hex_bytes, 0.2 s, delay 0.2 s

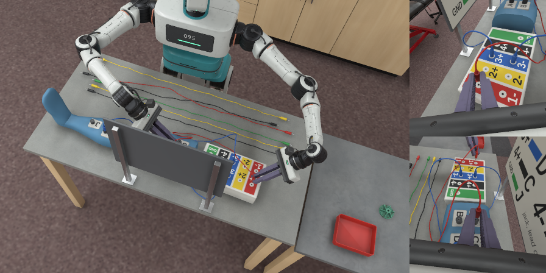R -28 1254 665, 67 68 -31, -42 0 -91, 11. L 306 1322 553, -72 68 -13, -16 1 99, 11. Base. Camera 1449, 7 87 48, 100 -8 0

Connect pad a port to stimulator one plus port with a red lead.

7FF8018107FD80E800FFF7FF7FF80880980C7F1FF8800800800
